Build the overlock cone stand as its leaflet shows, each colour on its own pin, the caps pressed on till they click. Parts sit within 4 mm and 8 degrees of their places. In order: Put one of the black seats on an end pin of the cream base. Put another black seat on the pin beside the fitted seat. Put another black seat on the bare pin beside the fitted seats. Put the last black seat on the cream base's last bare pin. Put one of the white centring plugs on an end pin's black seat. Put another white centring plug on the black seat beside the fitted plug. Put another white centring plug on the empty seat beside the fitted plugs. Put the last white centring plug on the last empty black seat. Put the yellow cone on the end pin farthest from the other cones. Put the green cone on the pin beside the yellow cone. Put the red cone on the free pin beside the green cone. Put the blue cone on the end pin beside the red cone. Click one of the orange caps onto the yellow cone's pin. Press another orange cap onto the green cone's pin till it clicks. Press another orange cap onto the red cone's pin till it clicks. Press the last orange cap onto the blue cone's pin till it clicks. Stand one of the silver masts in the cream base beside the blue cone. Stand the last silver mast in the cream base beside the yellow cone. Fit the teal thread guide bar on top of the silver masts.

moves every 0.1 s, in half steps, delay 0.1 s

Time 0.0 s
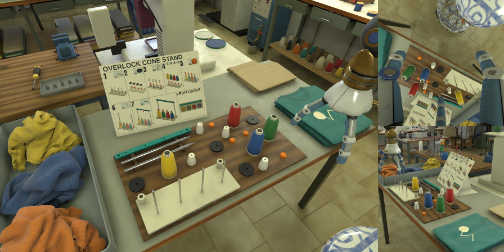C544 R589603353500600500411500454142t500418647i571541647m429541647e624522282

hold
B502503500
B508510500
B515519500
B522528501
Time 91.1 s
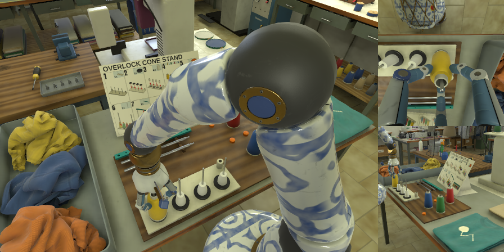C544 R476649335499600500400499506038t500474646i523514646m476514646e523529300

Rt500501500i500499500m501500500
Rt500499500i501500500m500501500
Rt500498500i501500500m499501500
Rt500498500i502501500m499501500
Rt500497500i502501500m498501500
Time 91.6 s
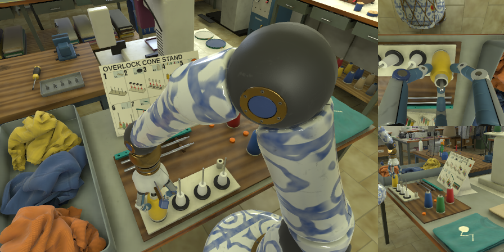C544 R476649335499600500400499506043t500471647i525515647m474515647e523529300

Rt500492500i507504500m493504500
Ri506503500m494503500
hold
hold
hold
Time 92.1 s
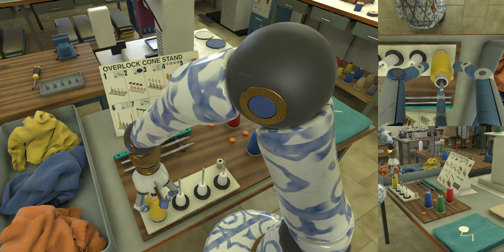C544 R476649335499600500400499506058t500463647i532518647m468519647e523529300

hold
R500486500
R502460500
R510434505
R523418516
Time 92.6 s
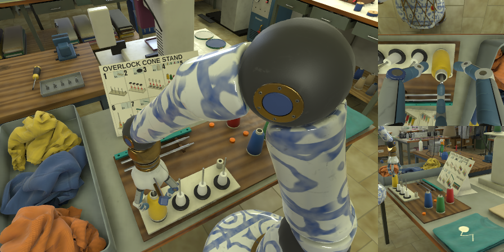C544 R477643335499600500400499506058t500463647i532518647m468519647e526528299

R543426533
R564454551
R579482562
R586500565
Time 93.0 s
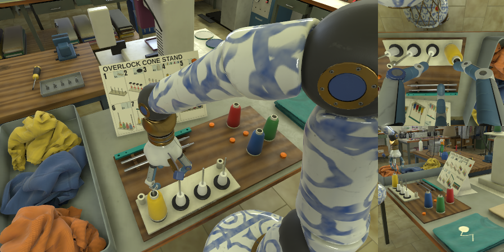C544 R487630343498600500400498506058t500463647i532518647m468519647e538524298

R588508565
R588510565
R584510565
R586510565
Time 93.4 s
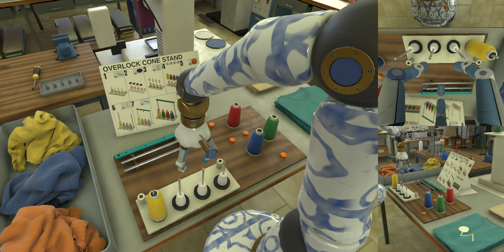C544 R506632357499600500400499506058t500463647i532518647m468519647e543523300

R586510565
R586510565
R586510565
R584508565e479514542
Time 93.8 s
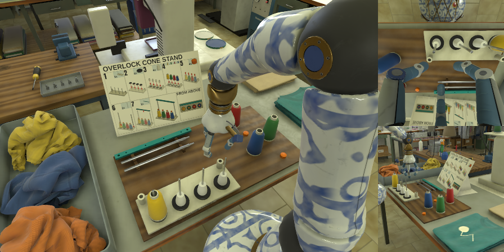C544 R524634371499600500400499506058t500463647i532518647m468519647e542524306

R586508565
R584510565502500498500
R586510567
R586510567
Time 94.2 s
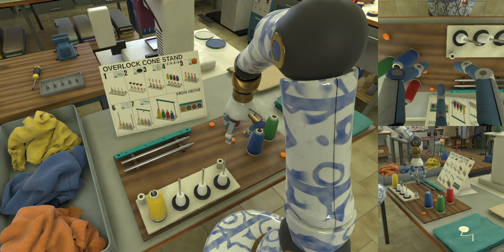C544 R542636386499600500400499506058t500463647i532518647m468519647e538528316

R586510563
R586508563
R586508565
R586510565
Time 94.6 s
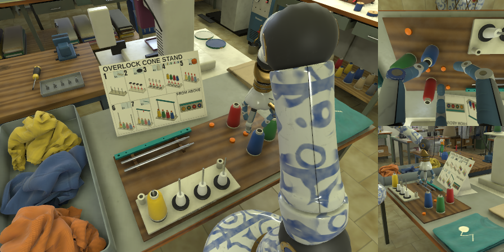C544 R560638400499600499400499506058t500463647i532518647m468519647e540534331

R584510565e524544566
R584510565
R577508560
R566506549
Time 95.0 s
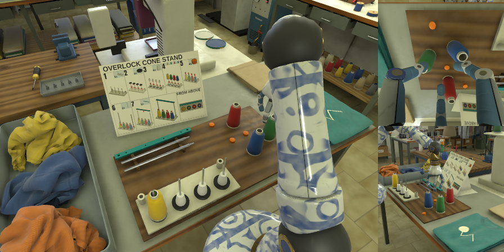C544 R578640414500600499400500506058t500463647i532518647m468519647e545543345

R543506533
R517502515
R502500504
hold
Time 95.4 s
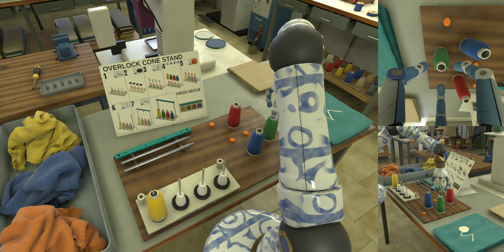C544 R586641420500600500400500506058t500463647i532518647m468519647e551549352

hold
R500520500
R500540498
R500552498
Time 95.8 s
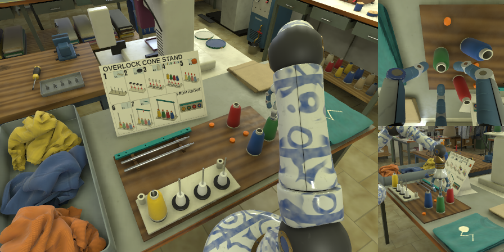C544 R586644420500600500400500506058t500463647i532518647m468519647e551550352

R500550498
R500540498
R500526500
R500514500
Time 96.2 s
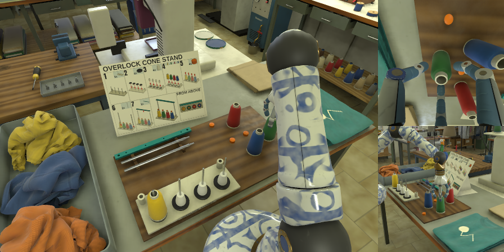C544 R586653420500600500400500506058t500463647i532518647m468519647e552553355

hold
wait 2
Rt500506500i495497500m506497500
R500500500t500512500i490494500m511494500
Rt500513500i489494500m512493500
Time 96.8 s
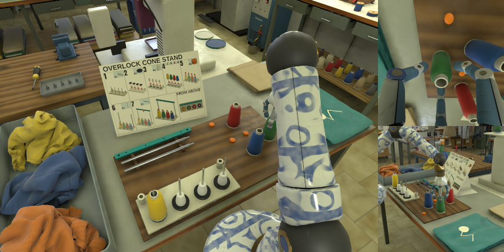C544 R586654420500600500400500506056t500464647i531518647m468518647e552554356

Rt500513500i489494500m512493500
Rt500503499i496498499m505497498
Rt500507496i490494495m512493494
Rt500512493i484490491m518489490
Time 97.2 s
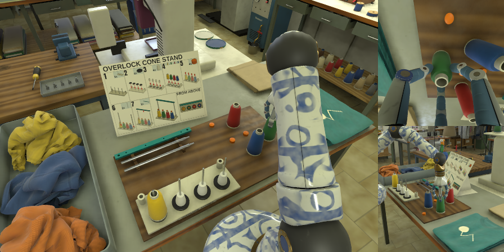C544 R586654420500600500400500506041t500473649i525515648m474515649e552554356

Rt500510495i487493494m514492493
R500484500t500510496
R500456500e491486489
R498426498i487495495
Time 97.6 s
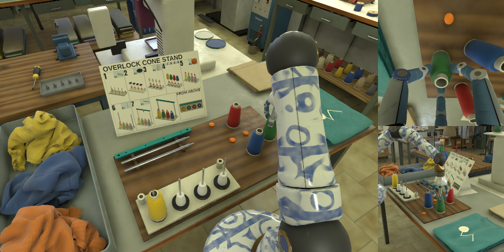C544 R586653420500600500400500506040t500473646i525513647m475514647e552553356

R492404495i487494494m514492494
R483396485t500511496i485493494m515491494
R468400473t500513495i484492493m517490493
R451412460i483492493m518490492
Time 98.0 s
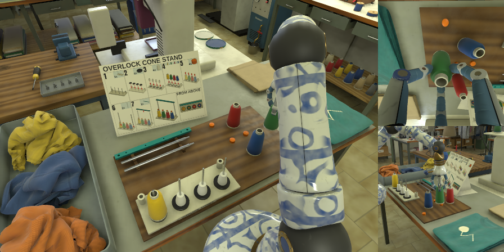C544 R584635418500600501400500506039t500473646i524513646m476514647e550546349

R436428449
R427438442
R423446438e475456422
R420454436
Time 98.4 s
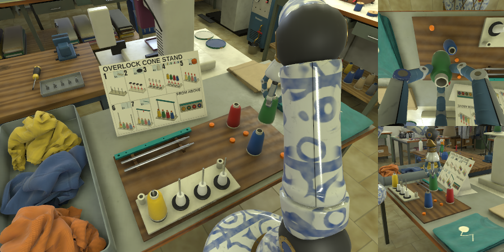C544 R571618408500600501400500506038t500474646i524513646m476514646e545534333

R418462435
R416468433
R414474433
R412482431
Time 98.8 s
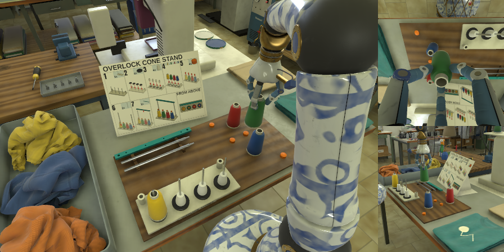C544 R554610394500600501400500506038t500474646i524513646m476514646e545526315

R412488429
R414496429
R412504431
R412508429
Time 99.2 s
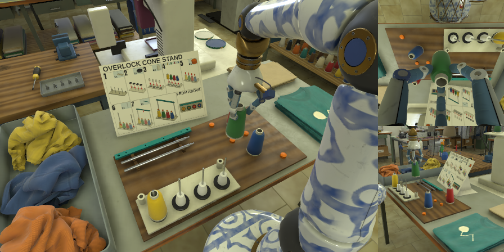C544 R536607379500600501400500506038t500474646i524513646m476514646e551522301

R412508429
R412510429
R412510431
R412510429
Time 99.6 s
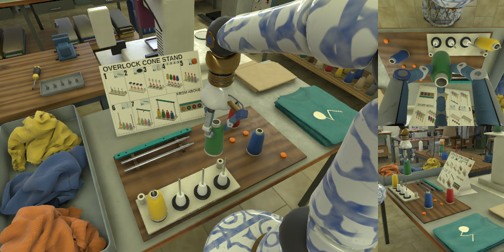C544 R518609363500600501400500506038t500474646i524513646m476514646e555522295

R412510429
R420510434
R431510445
R455506464
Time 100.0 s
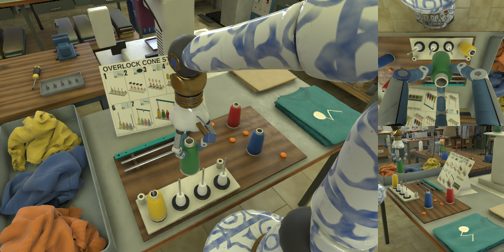C544 R500611349500600501400500506038t500474646i524513646m476514646e553522294

R479502484
hold
Ri482493492
hold
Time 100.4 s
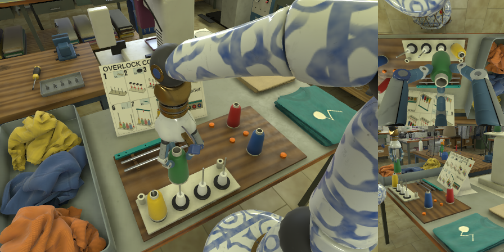C544 R494612344500600500400500506038t500474646i524513646m476514646e552522294

R502502500
R504506500
R502512500
R502516500
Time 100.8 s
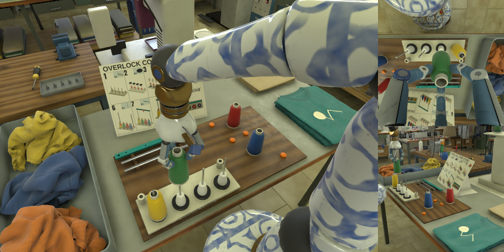C544 R494613344500600500400500506038t500474646i524514646m476514647e552522294

R500522500
R500526500
R500540500
R500564500
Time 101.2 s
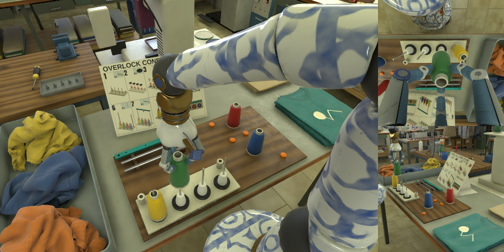C544 R494618344500600500400500506038t500474646i524514646m476514647e550522295

R500582500
R502590500
R502588498
R502576498
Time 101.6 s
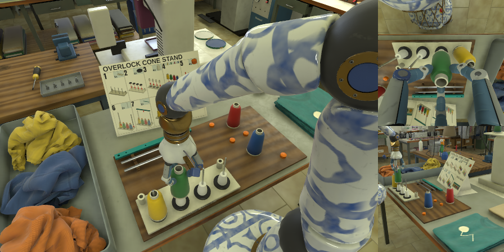C544 R494634344500600500400500506038t500474646i524514646m476514647e542523299

R500558500
R500536500
R502518500
R502506500e492502497
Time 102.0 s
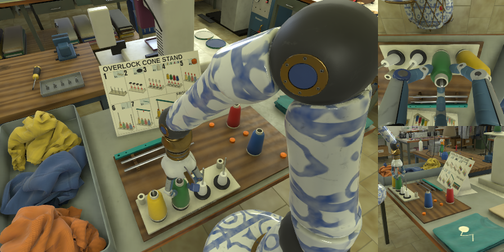C544 R494648344500600500400500506038t500474646i524514646m476514647e534526304

hold
hold
hold
R500500500t500506498i491496497m509495497
Rt500499500i499500500m501500500
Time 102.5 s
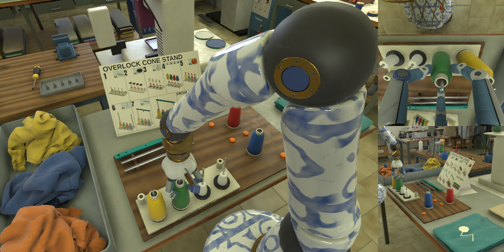C544 R494648344500600500400499506039t500474646i524514646m476514647e533526304

Ri501500500m499500500
Rt500499500i501501500m499501500
Rt500498500i501501500m499501500
Rt500497500i502501500m498501500
Rt500492500i507504500m494504500
Ri506503500
hold
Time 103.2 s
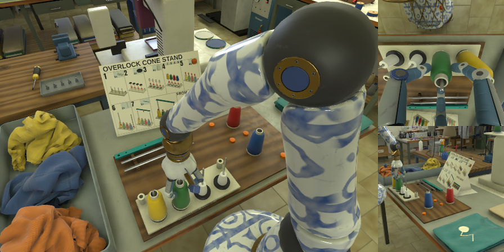C544 R494649344500600500400500506048t500468646i528516647m472516647e532526304

hold
R500484500
R500460500
R505434508
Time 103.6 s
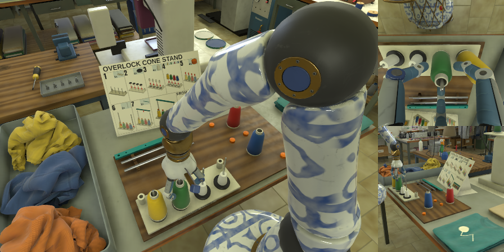C544 R494647344500600500400500506058t500463646i532518647m468519647e533526303

R514414521
R526414542
R537434563
R547456578
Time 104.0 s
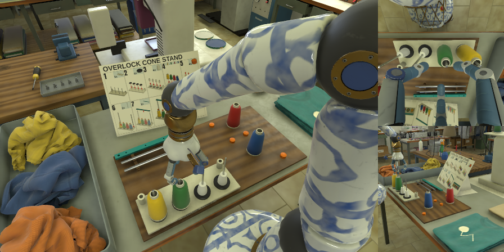C544 R497631348499600500400499506058t500463646i532518647m468519647e544523299

R553474588
R556486592
R556494594
R558500594
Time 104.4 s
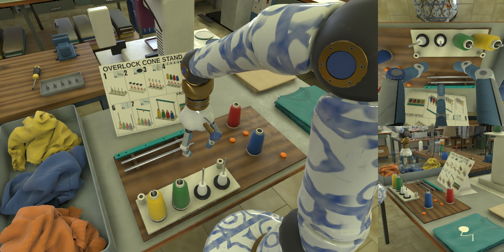C544 R508624366499600500400499506058t500463646i532518647m468519647e543524303

R558506592
R556510590
R556514590
R556520592
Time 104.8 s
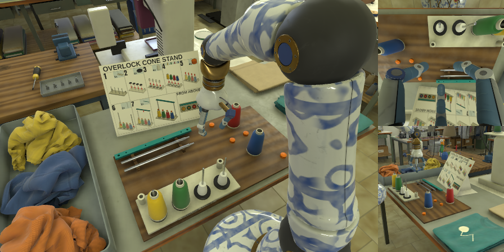C544 R519625386499600499400499506058t500463646i532518647m468519647e537527315

R556524590e482538574
R554528590
R553528588
R555528588
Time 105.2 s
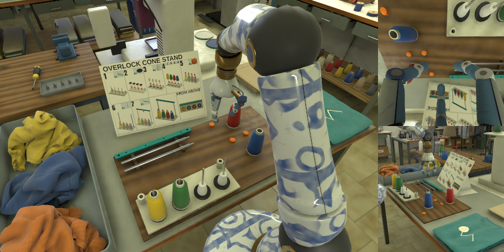C544 R531630405500600499400500506058t500463646i532518647m468519647e534536331

R556528590
R554530590
R551530588
R549528580
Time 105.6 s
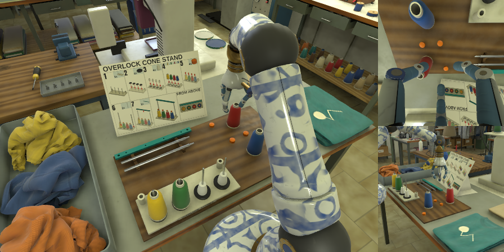C544 R543636424500600499400500506058t500463646i532518647m468519647e537548348

R542522567
R526514546
R510506521
hold
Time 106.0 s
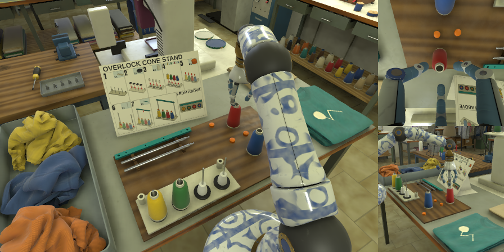C544 R551640439500600499400500506058t500463646i532518647m468519647e542561360

hold
hold
hold
R500520498
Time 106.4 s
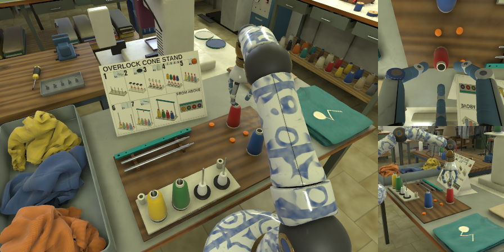C544 R551640439500600500400500506058t500463646i532518647m468519647e543561360

R500542498
R500552500
R500552500
R500540500
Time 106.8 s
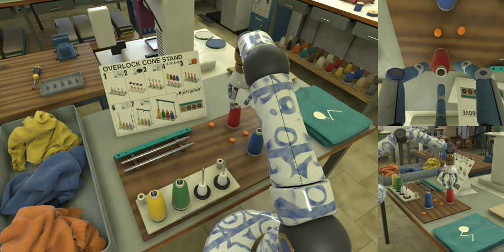C544 R551648439500600500400500506058t500463646i532518647m468519647e542563361

R500528500e490514505
R500514498e492508503
hold
hold
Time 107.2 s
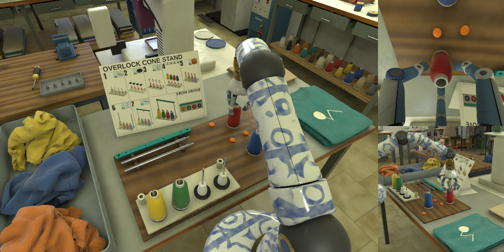C544 R551654439500600500400500506058t500463646i532518647m468519647e541566363

hold
Rt500502500i497499500m503498500
R500500500t500508500i493496500m508495500
Rt500512500i490494500m511493500
Rt500512500i490494500m511493500
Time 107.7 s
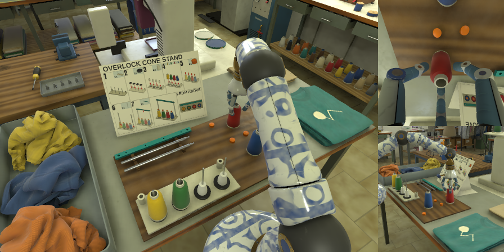C544 R551654439500600500400500506052t500466646i530517647m470517647e541566363

Rt500511500i489494500m502499500
Rt500503498i496498498m506497497
Rt500507496i490494495m513492494
Rt500512494i485490491m520488490
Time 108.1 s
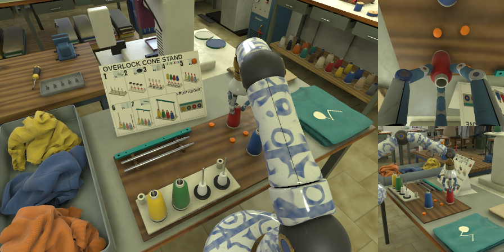C544 R552654439500600500400500506040t500474648i524514648m474515648e541566362

R500496500t500509496i489493494m514492494
R498470494i490494496
R493444485i489495496m513493495
R481430459i488494495
